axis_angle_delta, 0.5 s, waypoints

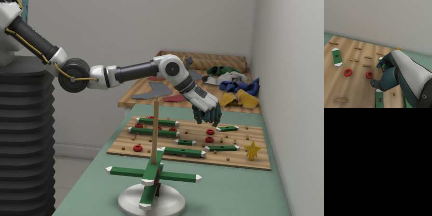R 711 -184 81, 15 31 -94, 90 -44 0, 23, tips 15 20 124, 15 73 126, 7 43 75, -10 40 66, -22 39 59. Base. Camera 484 -1582 513, 5 96 -27, 100 -4 5

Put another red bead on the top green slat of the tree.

position: -0.1 0.1 0.0; rotation: 0.96 -0.25 -0.08 0.2; gripper: 2.3; thumb: 0.0 0.0 0.0; index: 0.0 0.0 0.0; middle: 0.0 0.0 0.0; ring: 0.0 0.0 0.0
base: 2.6 8.1 0.1
